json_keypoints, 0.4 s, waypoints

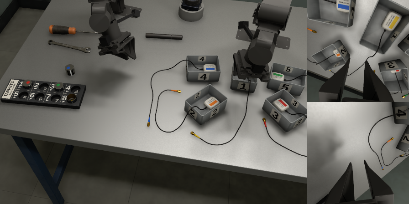R 379 -115 72, 22 40 -89, 7 90 42, 29. L 375 247 105, 12 -12 -99, -28 95 -15, 36. Camera 1133 224 851, -59 -20 -78, -32 95 -1
{"right": {"points": [352.1, -162.8, 178.4, 377.0, -137.3, 61.2, 380.5, -93.1, 81.8]}, "left": {"points": [361.1, 261.4, 223.3, 367.1, 273.2, 100.9, 382.9, 220.6, 109.2]}}

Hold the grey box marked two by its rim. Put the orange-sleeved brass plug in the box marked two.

{"right": {"points": [376.3, -118.9, 166.5, 408.5, -83.2, 53.9, 385.1, -43.7, 70.2]}, "left": {"points": [381.2, 255.5, 221.6, 368.6, 259.5, 99.1, 400.8, 214.8, 107.0]}}
